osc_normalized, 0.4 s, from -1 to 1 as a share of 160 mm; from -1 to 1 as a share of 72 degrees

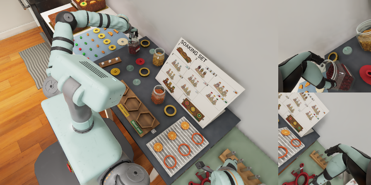R 381 -385 1050, 0 0 -100, 100 -1 0, 81, tips 13 -10 103, 18 89 104, 3 90 105. L 583 455 973, 0 0 -100, -93 -36 0, 55, tips 13 -8 105, 17 -77 107, 3 -75 105. Base. Camera 65 -283 1745, 33 42 -84, 80 -59 2

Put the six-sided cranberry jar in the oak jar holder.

[-0.003, 0.000, 0.001, 0.000, 0.000, 0.000, -1.00, 0.000, 0.000, 0.000, 0.000, 0.000, 0.000, 0.000, 0.000, 0.000, -0.236, -0.200, 0.087, 0.003, -0.001, -0.208, 0.01, 0.000, 0.000, 0.000, 0.000, 0.000, 0.000, 0.000, 0.000, 0.000, 0.000, 0.000, 0.000]
